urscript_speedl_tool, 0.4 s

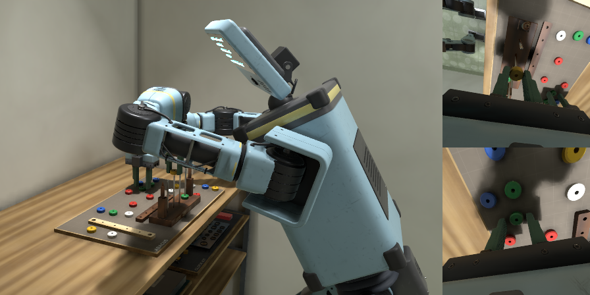R -253 537 1425, 0 100 0, 94 0 -35, 38. L -122 414 1238, 0 100 0, -94 0 35, 25. Base. Camera 573, 1 26 96, 100 -5 0

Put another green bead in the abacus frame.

speedl(in_tool([-0.001, 0.000, 0.018, 0.00, 0.00, 0.00]), a=5) # right
rq_move(168) # right
speedl(in_tool([0.001, -0.002, 0.130, 0.00, 0.00, 0.00]), a=5) # left
rq_move(255) # left
set_base([0.000, 0.000, 0.000])
